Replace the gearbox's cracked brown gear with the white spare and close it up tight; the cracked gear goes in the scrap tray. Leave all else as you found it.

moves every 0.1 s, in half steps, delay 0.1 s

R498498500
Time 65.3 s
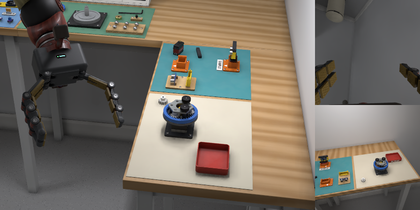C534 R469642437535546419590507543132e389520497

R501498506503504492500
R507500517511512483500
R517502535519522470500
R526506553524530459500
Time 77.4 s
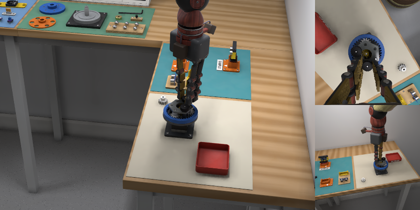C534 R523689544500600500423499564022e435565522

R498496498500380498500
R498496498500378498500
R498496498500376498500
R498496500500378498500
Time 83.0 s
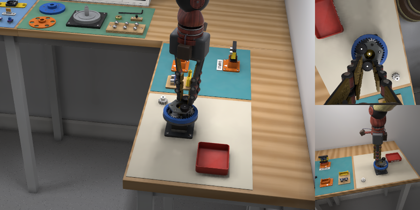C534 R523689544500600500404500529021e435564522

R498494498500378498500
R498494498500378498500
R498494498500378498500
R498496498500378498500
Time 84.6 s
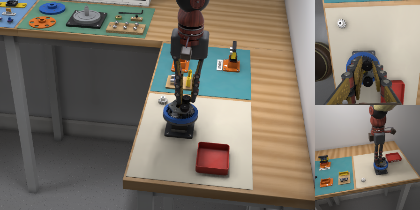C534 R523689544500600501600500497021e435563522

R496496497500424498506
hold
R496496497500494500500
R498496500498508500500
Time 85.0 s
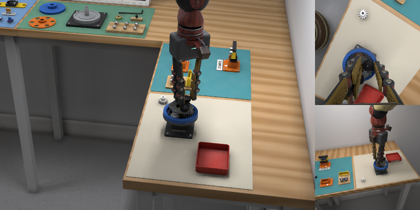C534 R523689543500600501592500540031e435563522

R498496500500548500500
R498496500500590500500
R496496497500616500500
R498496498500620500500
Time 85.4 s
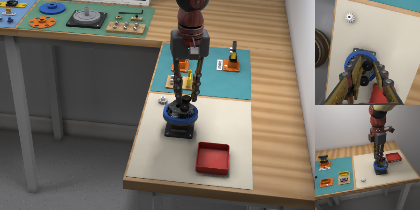C534 R523689544500600500600500501028e435563522

R498496498500620500500
R498496498500620502500
R496496499500620502500
R496496499500622500500
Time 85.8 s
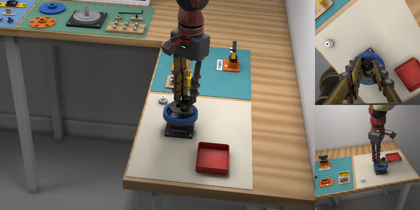C534 R523689544500600500567500426028e435563522

R496496497500622500500
R496496497500620500500
R496496497502620500500
R498496500500620500500
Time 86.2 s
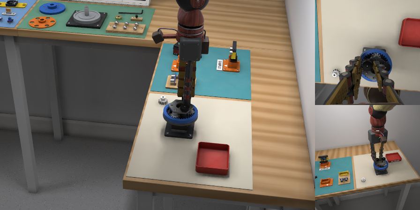C534 R523689544500600500489500401028e435563522

R498496498500620500500
R496496497500620500500
R496496497502620500500
R496496497502620500500
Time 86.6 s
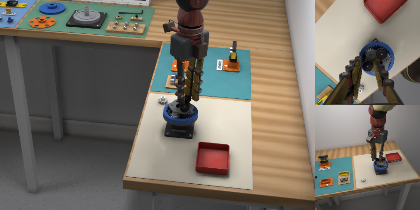C534 R523689544500600500419500442028e435563522

R496496497500620502500
R496496499500620502500
R498496500500620500500
R498496500500614500487
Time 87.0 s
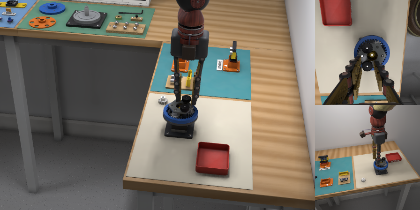C534 R523689544499600500402499522028e436563522

R498496498500580500500
R496496497500542500500
hold
hold
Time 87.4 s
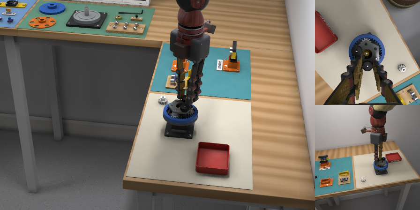C534 R523689544500600500424500565022e436563522

hold
hold
hold
R498494498500454500504
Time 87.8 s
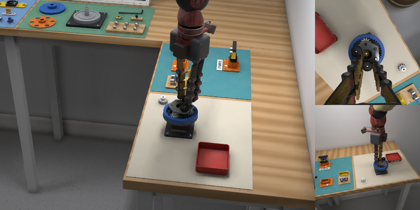C534 R523689544500600500424500565021e435563522

R498494498500406498500
R498494498500380498500
R498494498500378498500
R498494498500378498500
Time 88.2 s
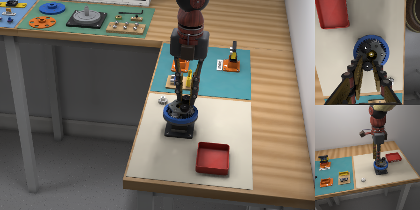C534 R523689544500600500400500509021e435563522

R498494498500378498500
R498494498500378498500
R498494498500378498500
R498494498500378498500
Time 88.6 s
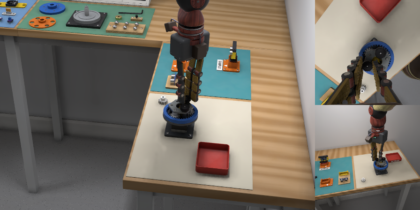C534 R523689543500600500428500431021e436563522

R498494500500378498500
R498494500502378498500
R498494500502378498500
R496494497500378500500
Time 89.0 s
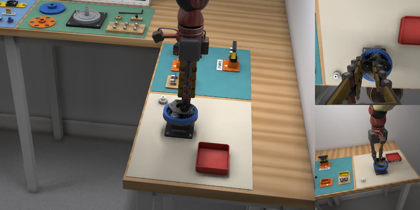C534 R523689543500600500505500400021e435563522

R496494497500378500500
R496494497500378498500
R496496497500378498500
R496494497500378498500
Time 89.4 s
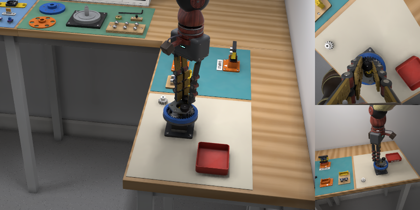C534 R523689544500600500578500438021e435563522

R496494497500378500500
R496494497500378500500
R496496497500386498510
R496496497500424498506
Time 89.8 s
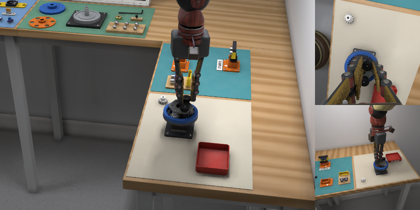C534 R523689544499600501598501518021e435563522

hold
hold
hold
R498496500500500500500
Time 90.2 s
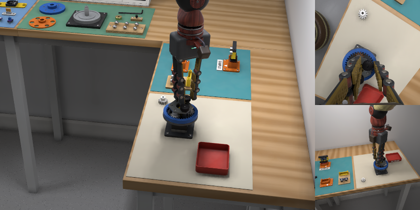C534 R523689543500600501592500540028e435563522

R498496500500508500500
R498496500500546500500
R496496497500590500500
R496496497500614500500
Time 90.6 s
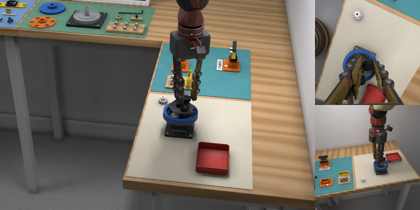C534 R523689544500600500598500521028e435563522

R496496497500620500500
R498496498500622502500
R498496500500622502500
R498496498500620500500
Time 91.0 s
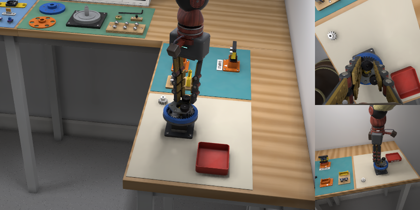C534 R523689543500600500581500441028e435563522

R496496497500620500500
R496494497500620500500
R496496499502620500500
R498496500500620500500
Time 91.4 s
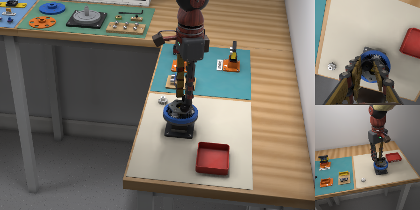C534 R523688543500600500510500401028e435563522

R496496497500620500500
R498496498500620500500
R496496497502620500500
R498496498502620500500
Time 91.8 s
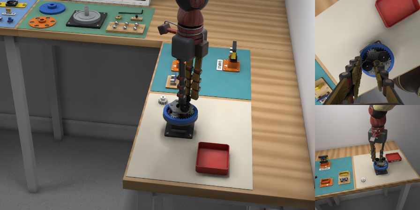C534 R523689544500600500433500426028e435563522

R496494497500622502500
R498496500500622502500
R498496500500620500500
R496496499500620500500
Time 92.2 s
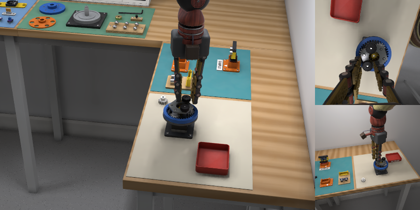C534 R523689544499600500400499502028e436563522

R496494497500614500487
R496496497500580500500
R498496498500540500500
hold
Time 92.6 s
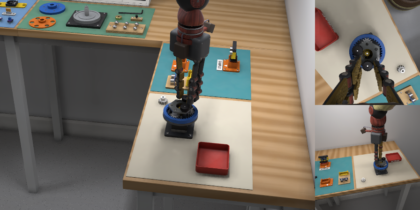C534 R523688543500600500422500563028e436563522

R498496500500504500500
hold
hold
Re496530499
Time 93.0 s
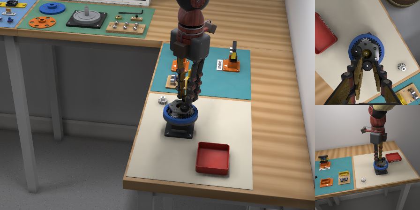C534 R523688544499600500425499566022e436563522

Re496530499
R498496498500500498504
hold
hold
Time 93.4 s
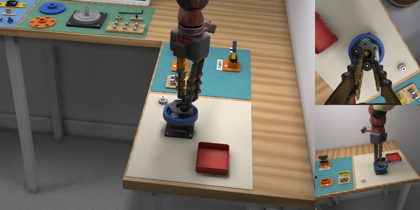C534 R523688544500600500424500566021e435565522

R498496498500452500500
R498496498500404498500
R498496498500380498500
R498496498500378498500
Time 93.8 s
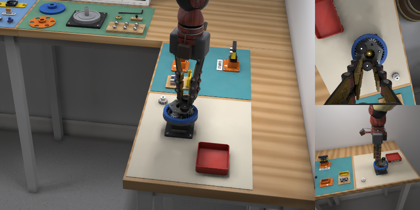C534 R523688544500600500404500529021e435565522

R498496498500378498500
R498496498500376498500
R498496498500378498500
R498496498500378498500
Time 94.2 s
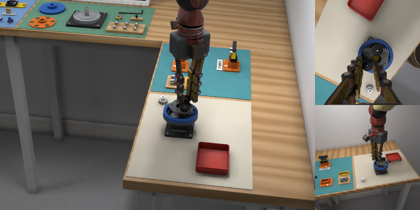C534 R523688544500600500415500447021e435564522

R498496498500378498500
R498496498500378498500
R498496498502378498500
R498496498502378498500
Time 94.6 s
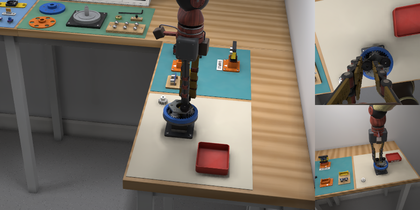C534 R523688544500600500483500401021e435564522

R498496498500378498500
R498496500500378498500
R498496500500378498500
R498496500500378498500
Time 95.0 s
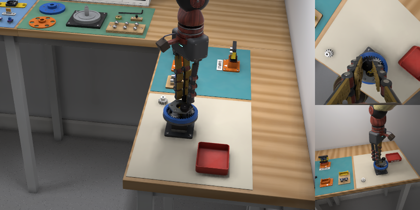C534 R523688543500600500563501423021e435564522

R496496497500378498500
R496496497500378498500
R496496497500378498500
R496496497500384498510
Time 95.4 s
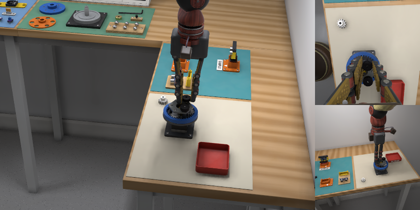C534 R523688544500600501600500497021e435564522

R496496497500424498506
Re506524503
hold
R496496497500500500500
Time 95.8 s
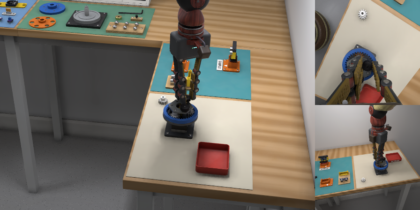C534 R523688544500600501592500540023e435564522

hold
R498496500500508500500
R498498500500546500500
R498496500500590500500
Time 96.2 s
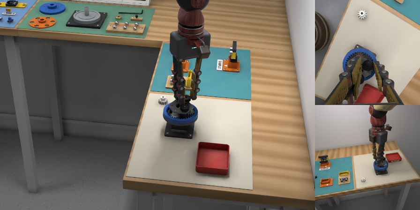C534 R523688544500600501593500536028e435565522

R496496497500616500500
R496494497500620500500
R496496497500620500500
R498496498500620502500
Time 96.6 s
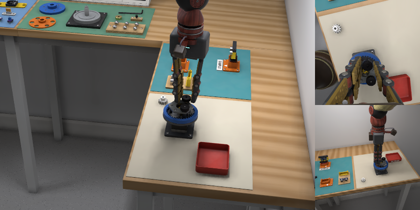C534 R523688543500600500591500460028e434564522

R498498498500620502500
R498498498500620500500
R496496499500620500500
R496494499500620500500
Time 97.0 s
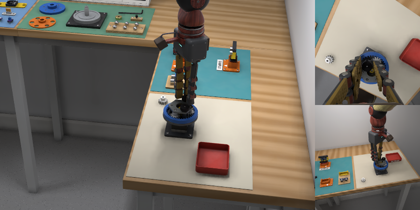C534 R523689543500600500531500405028e435564522

R496494499500622500500
R496496497500622500500
R498496498502620500500
R498496498502620500500
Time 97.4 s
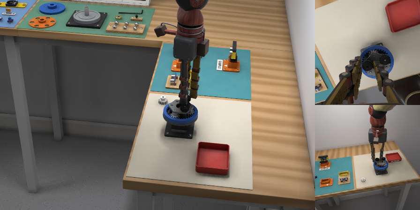C534 R523688544500600500449500414028e435564522

R498496498500620500500
R496496497500620500500
R496496499500620500500
R498494500502620500500
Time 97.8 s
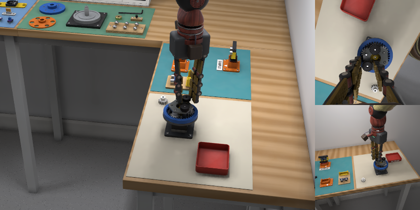C534 R523689543500600500402500480028e435564522

R498494500500620500500
R498496498500614500487
R496496497500580500500
R496496497502542500500
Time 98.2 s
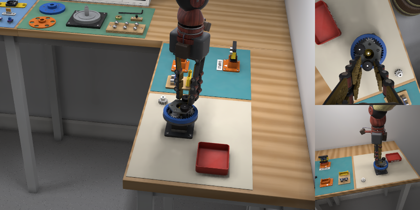C534 R523688544500600500418500557028e435564522

hold
Re508524503
hold
hold
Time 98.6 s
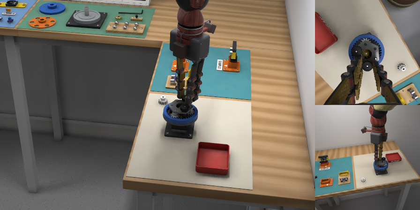C534 R523688544500600501424499565023e435564522

hold
hold
hold
R498496498500454500504
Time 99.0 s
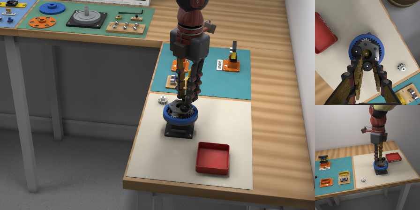C534 R523688544500600501424499565022e435564522

R498496498500406498500
R498496498500380498500
R498496498500378498500
R498496500500378498500
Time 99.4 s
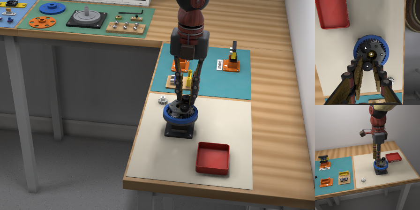C534 R523688543499600501400499509022e435564522

R498496500500378498500
R498496500500378498500
R498496500500378498500
R496496499500378498500
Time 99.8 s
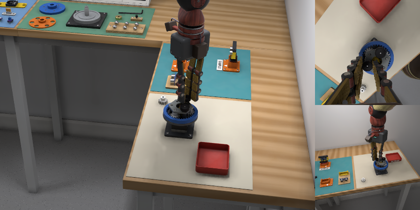C534 R523688543499600500428499431022e435565522

R496496499502378498500
R496496497502378498500
R496496497502378500500
R496496497500378500500
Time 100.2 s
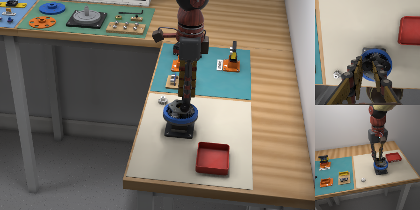C534 R523688544500600500505500400022e435564522

R496496497500378500500
R496496497500378500500
R496496497500378500500
R496494497500378498500
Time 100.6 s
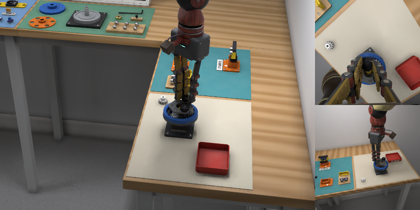C534 R523688544500600500578500438022e435564522

R496494497500378498500
R496492497500378500500
R496490497500384500500
R498490498500424498500
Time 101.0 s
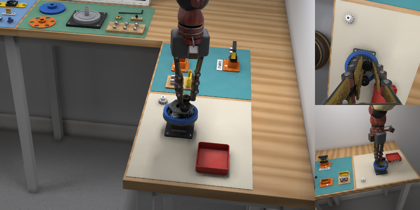C534 R523688544500600500598500518022e435564522

hold
R498496498500496500500
hold
hold
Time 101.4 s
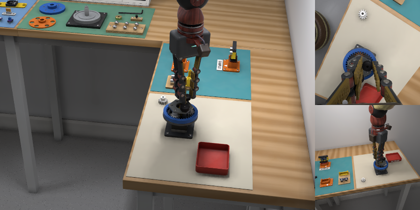C534 R523687544500600500592500540022e435563522

R496490497
R496482497
R496476497
R496476499
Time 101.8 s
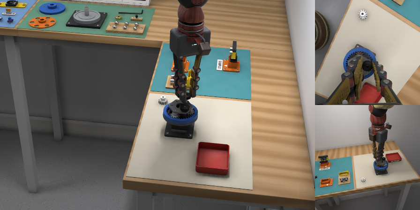C534 R523686544500600500592500540022e434563522

R497476506500512500500
R498474514500528500500
R498478528500554500500
R496486540500576500500
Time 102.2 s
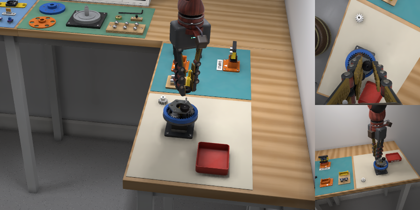C534 R523682545500600500596500528022e433561522

R496494550500596502500
R497496556500608500500
R497500556500616500500
R494508552502618500500
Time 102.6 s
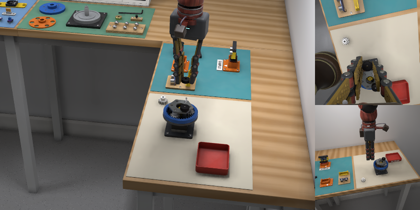C534 R523681556500600500592500461022e433562527

R494526538502618500500
R495544521502618500500
R497558508500614500500
R498562502500606500500
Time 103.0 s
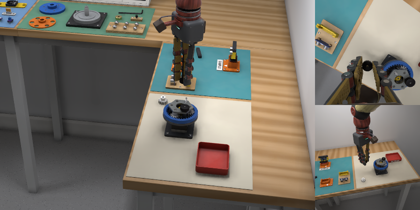C534 R523688563500600500533500406022e435567532

R498558498500592500500
R496550497502578498500
R496544497500556498500
R496540497500534500500
